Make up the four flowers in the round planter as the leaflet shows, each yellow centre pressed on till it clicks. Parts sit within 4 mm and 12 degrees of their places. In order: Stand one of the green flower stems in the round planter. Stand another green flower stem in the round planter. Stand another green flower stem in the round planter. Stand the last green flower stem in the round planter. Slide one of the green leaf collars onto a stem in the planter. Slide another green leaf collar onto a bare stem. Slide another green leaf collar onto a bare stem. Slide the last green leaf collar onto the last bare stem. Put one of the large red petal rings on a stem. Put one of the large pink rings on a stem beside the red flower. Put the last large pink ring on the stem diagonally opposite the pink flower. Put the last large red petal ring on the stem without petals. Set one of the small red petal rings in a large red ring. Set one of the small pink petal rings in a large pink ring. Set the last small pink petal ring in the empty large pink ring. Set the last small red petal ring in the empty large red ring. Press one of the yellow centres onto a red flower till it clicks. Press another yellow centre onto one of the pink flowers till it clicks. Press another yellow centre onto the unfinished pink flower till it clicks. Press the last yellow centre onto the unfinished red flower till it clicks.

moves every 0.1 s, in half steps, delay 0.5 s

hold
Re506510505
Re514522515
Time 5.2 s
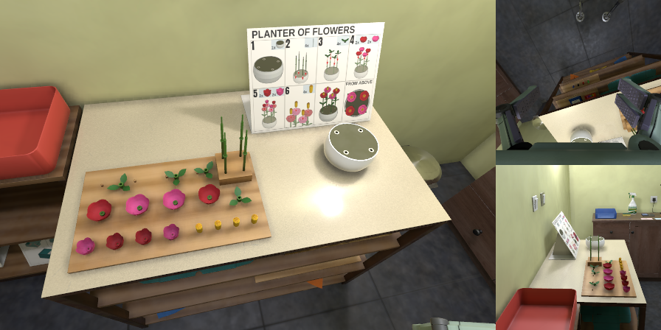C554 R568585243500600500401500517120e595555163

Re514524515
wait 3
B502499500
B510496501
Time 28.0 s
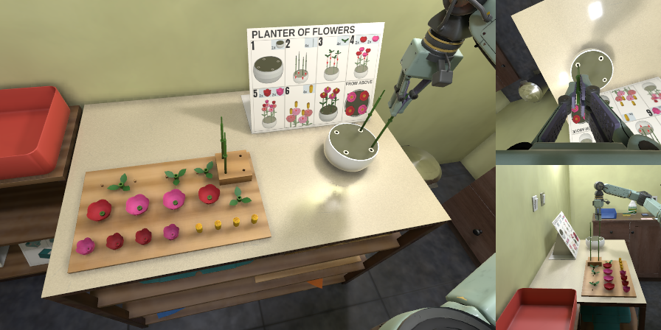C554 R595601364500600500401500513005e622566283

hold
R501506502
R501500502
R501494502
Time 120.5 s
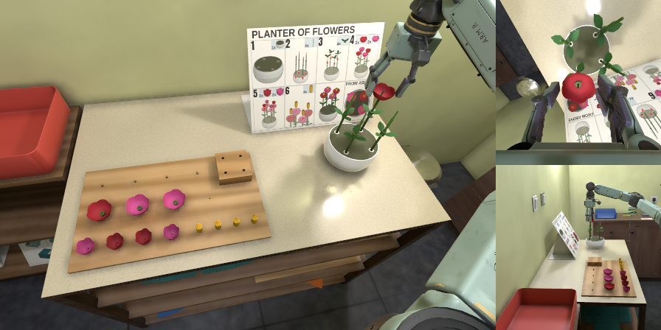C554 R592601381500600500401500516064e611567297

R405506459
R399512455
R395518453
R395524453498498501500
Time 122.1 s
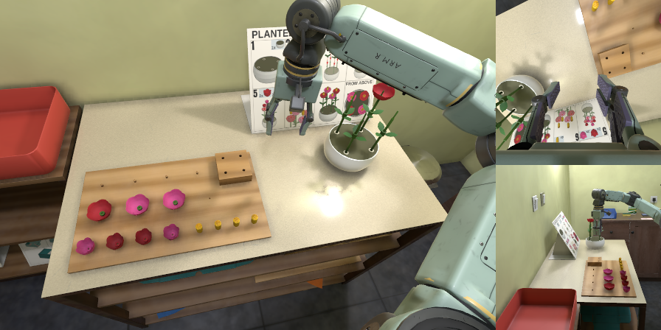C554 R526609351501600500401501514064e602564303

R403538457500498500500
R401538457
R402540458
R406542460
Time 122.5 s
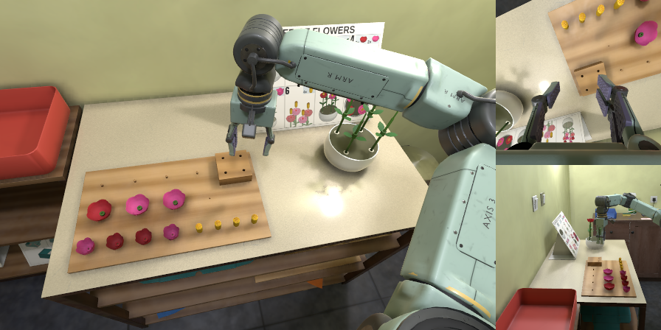C554 R505617341500600500401500513064e591565311

R410544462
R416544468
R433544477501498502500
R456540491
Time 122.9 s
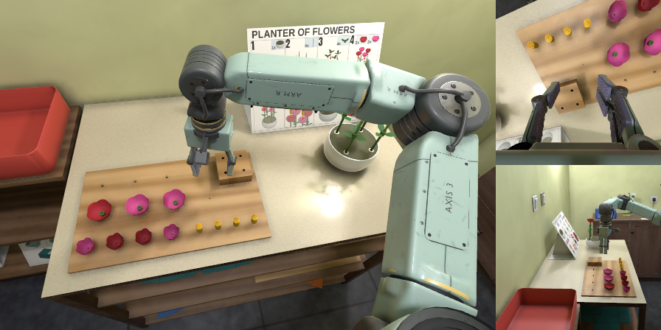C554 R484625332501600500401501512064e575566319

R478532501
R493524508
R500512507
hold
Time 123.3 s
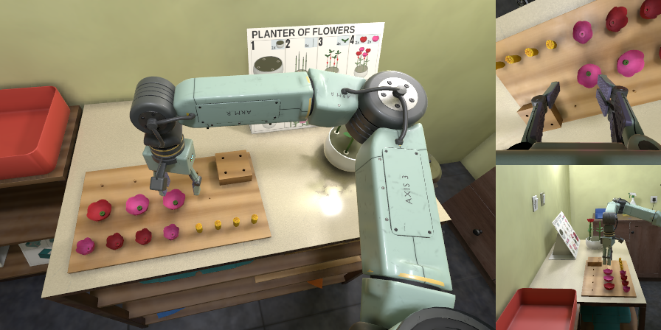C554 R466635324501600500401501512064e557569324

hold
hold
R500512500
R500524500500502500500
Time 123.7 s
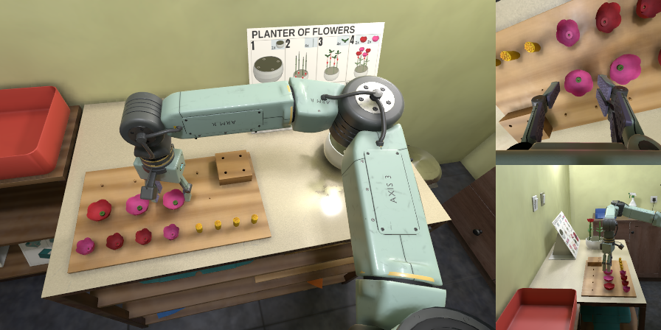C554 R461641324500600500401500512064e551573325

R500528500
R500524500498502501500
R500514500
R500506500
hold
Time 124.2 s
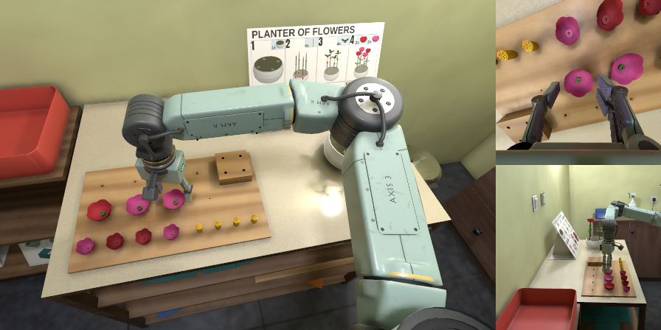C554 R462643325500600500401500512064e552574325

hold
R500500500500500500482
hold
hold
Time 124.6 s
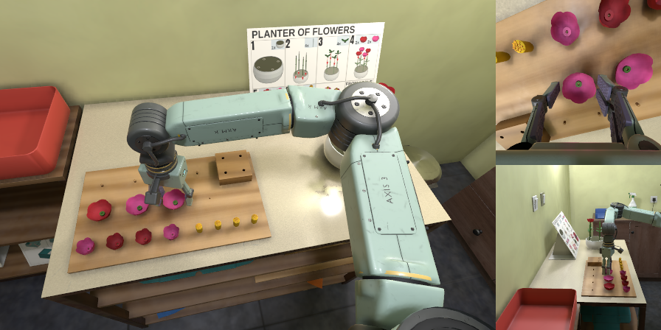C554 R462647325500600500401500513064e552576326

hold
hold
hold
R500498500
R500490500502500499494
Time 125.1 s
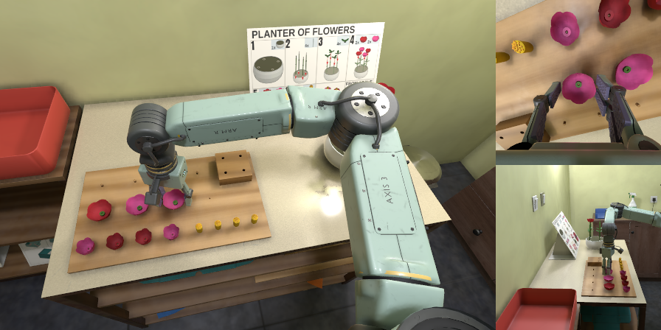C554 R462647324500600500401500513057e552576326

R503480500
R515470504500500500500
R533466508
R557458513
R576452516
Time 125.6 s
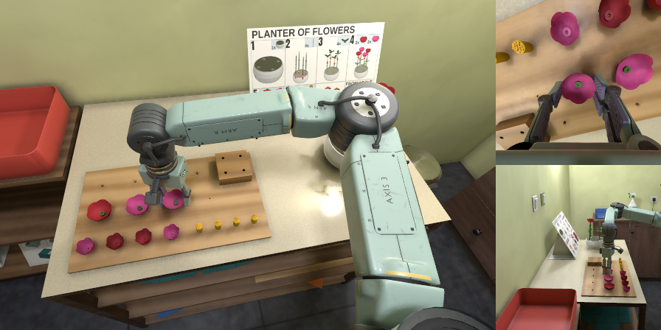C554 R462647324500600500401500513051e552576326

R590448518
R596448518499502498500
R596448518
R597448520
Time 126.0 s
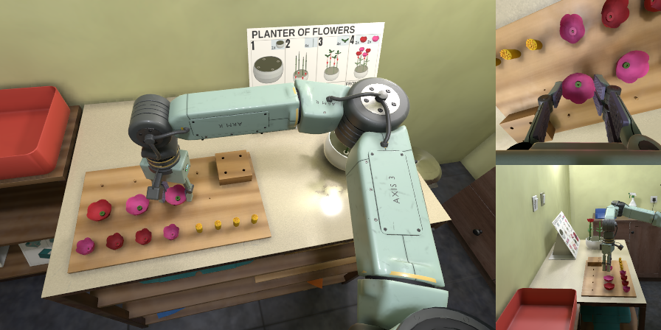C554 R465642325500600500401500513051e555573325

R597450520
R597450520
R597450520
R596450518
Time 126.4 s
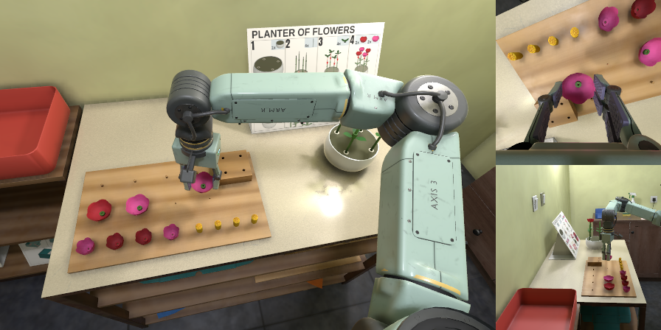C554 R483631329499600500401499513051e573568320

R597448520499502498500
R598448522
R596450521
R598450522
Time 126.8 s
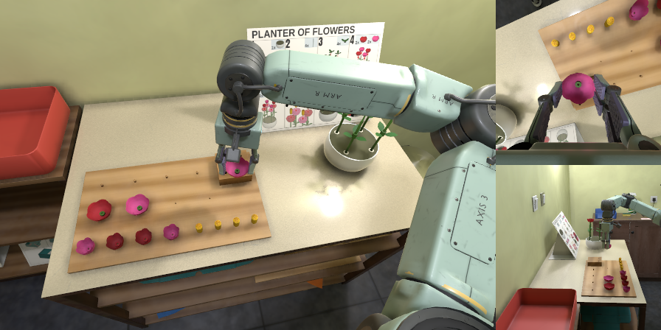C554 R503620333499600500401499514051e591565312

R597454523e540490450
R597458527
R600462530502502499500
R599468533
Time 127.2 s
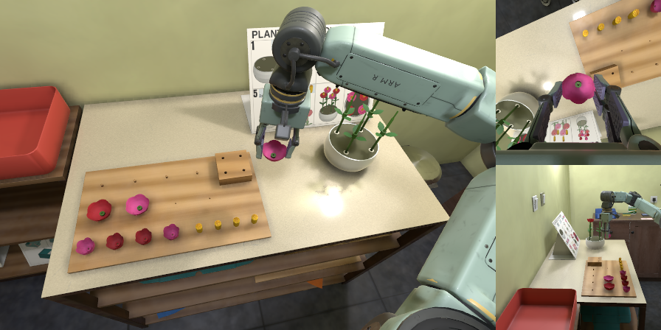C554 R523609337499600500401499515051e605564301

R601472539e518484464
R599476543e511472464
R599480546e506482478
R597486547e504498492
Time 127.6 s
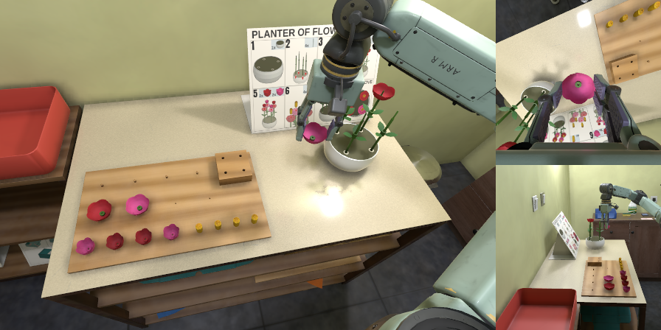C554 R544599343500600500401500515051e614562291

R597492550
R594496552500502497500
R579500546
R563502538
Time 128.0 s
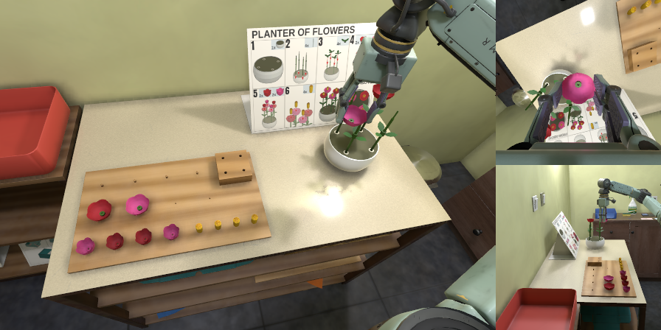C554 R565593351499600500401499515051e618560283

R542502526
R526500518
R512500509
hold
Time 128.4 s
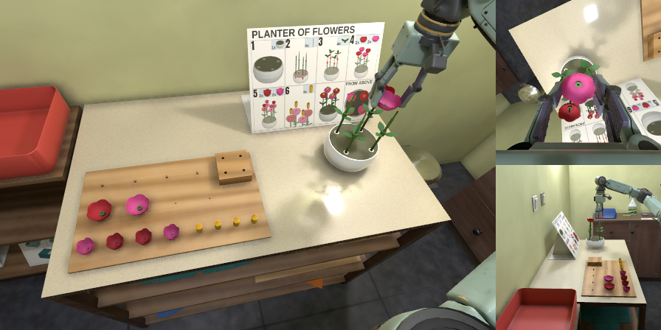C554 R585590361499600500401499516051e619561283

hold
hold
hold
hold
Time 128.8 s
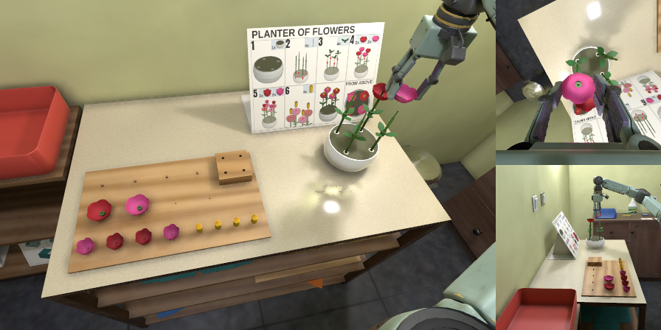C554 R595591367500600500401500516051e617561285

R497504490
R496508478498500501500
R497510475
R496510481500500503500
R497514490
R499516496
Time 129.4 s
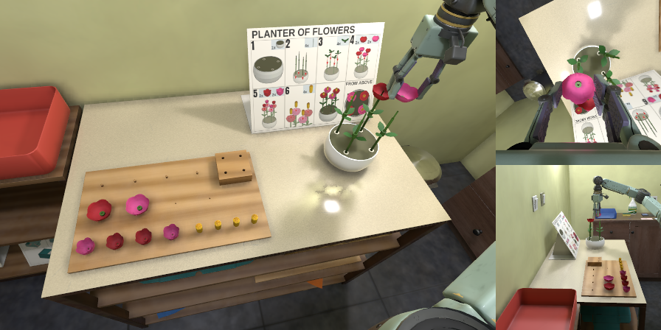C554 R596591367500600500401500516051e617561285

R500516500
R500514500
hold
hold
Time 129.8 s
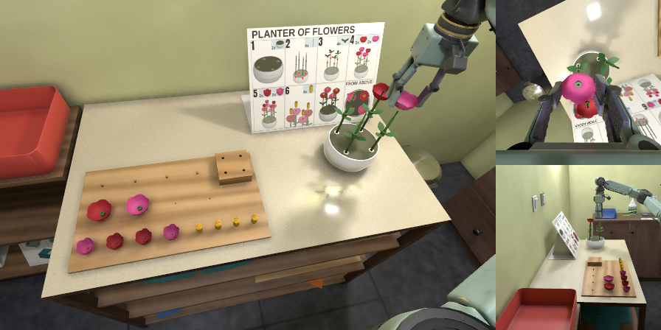C554 R595593362499600500401500516051e620562282

R500500500
hold
R500502500
R500512500
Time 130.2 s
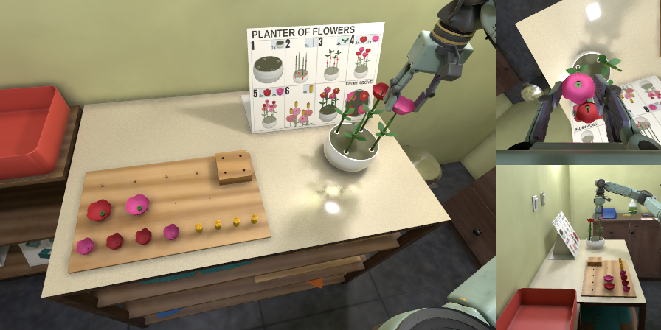C554 R595596362499600500401499516051e621564281

R500524500
R500526500499500498500
R500520500
hold
hold
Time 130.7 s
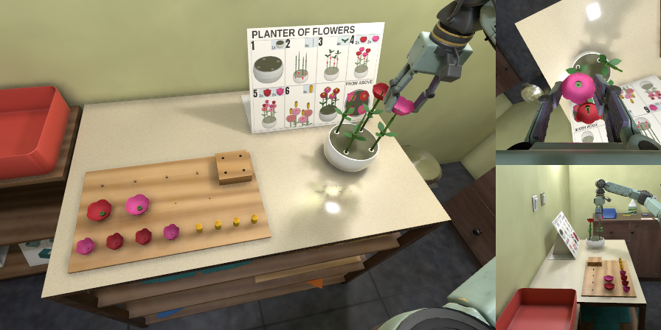C554 R595596362499600500401499516051e622564281

hold
R500502500500500500513
hold
hold
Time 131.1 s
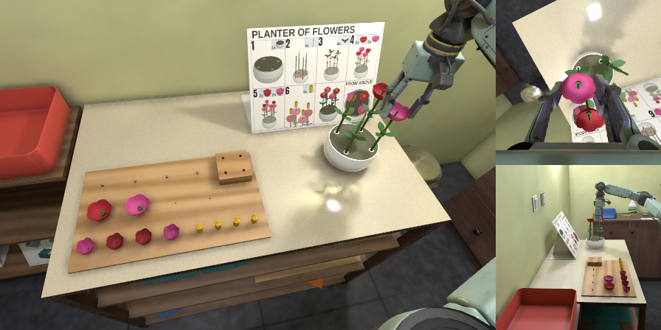C554 R595601362500600499401500516051e622567281

hold
hold
hold
R500492500
R500482500
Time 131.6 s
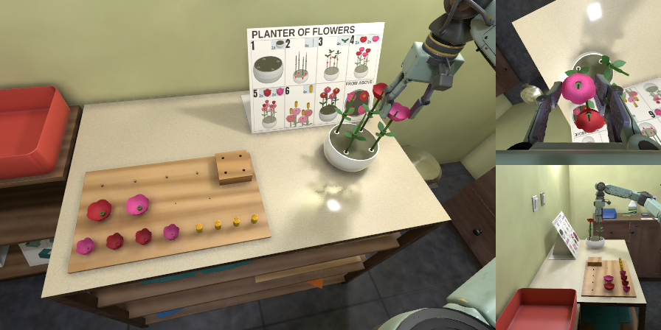C554 R595601362500600499401500516058e623567281

R493470498503500500500
R482462496503502500500
R459466488500504500500
R431480481500508500500
R411500477500510500500
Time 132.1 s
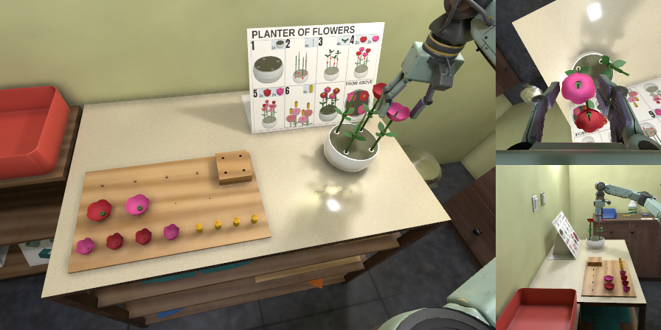C554 R595601362500600499401500516064e622567281

R398512474500510500500
R397520472498510501500
R396526470498510501500
R397528472498510501500
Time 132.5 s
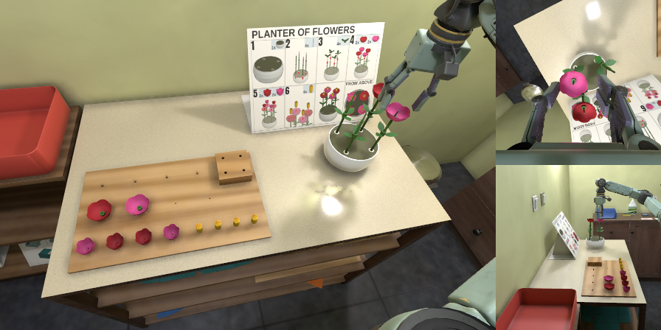C554 R591594361500600500402500518064e621563281

R394530472498510501500e476490528
R394532472501510502500e473490530
R397530472501510502500e469490533
R397530472500510503500e461490539
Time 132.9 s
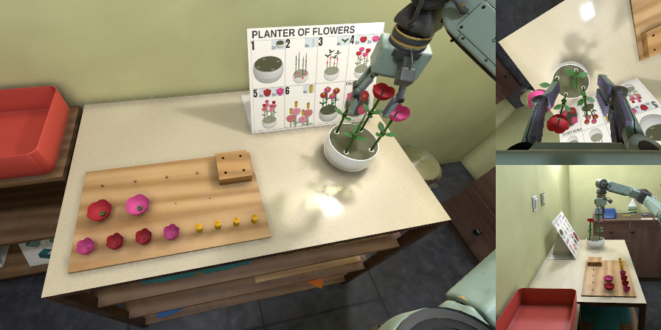C554 R570596355500600500403500525064e619561284

R400530472498510501500
R397532472498510501500
R395530473501510502500e449520558
R397530472501510502500e445528561
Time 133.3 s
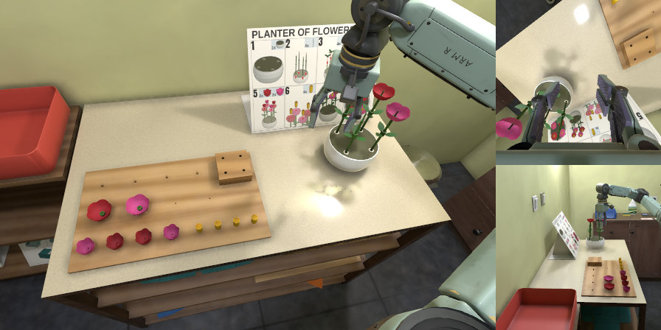C554 R549602349501600500405500532064e614559289

R397530472500510503500
R397530472498510501500
R396530470500510500500e424514552
R397530472501510502500e422530553
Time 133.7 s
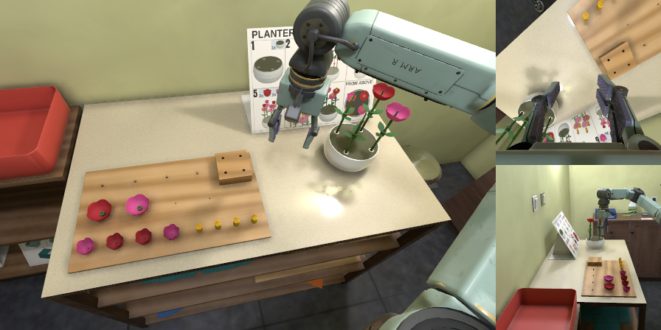C554 R527608343501600500408501539064e604557298

R398530474501510502500e419524545
R395530473501510502500
R394530472501510502500
R397530472500510503500
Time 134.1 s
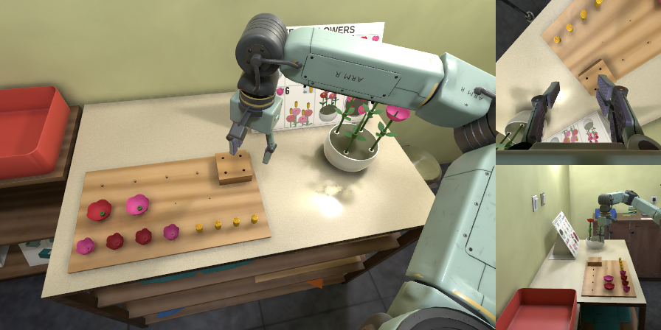C554 R505615337500600500411501546064e591560310

R400530472500510503500
R397532472500510500500
R394534472500510500500
R402534476501510502500
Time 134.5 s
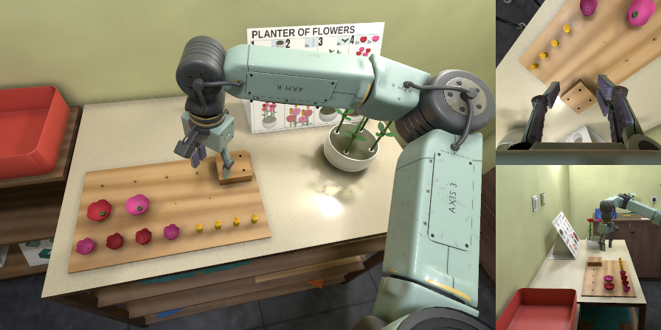C554 R483621331501600500415500552064e573564319

R412536478501510502500
R426538485501510502500
R448538491501510502500
R474532499501510502500
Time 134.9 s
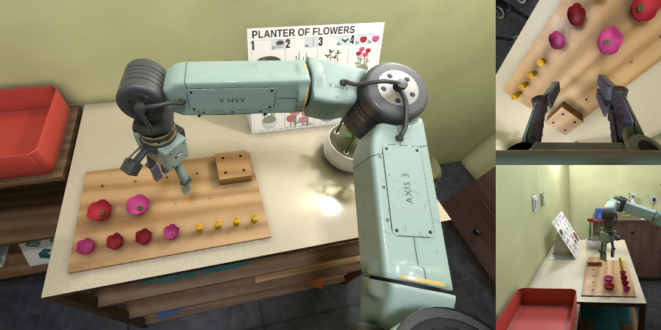C554 R462628325501600500419501559064e552566323

R494526505
R502518506500504503500
hold
hold
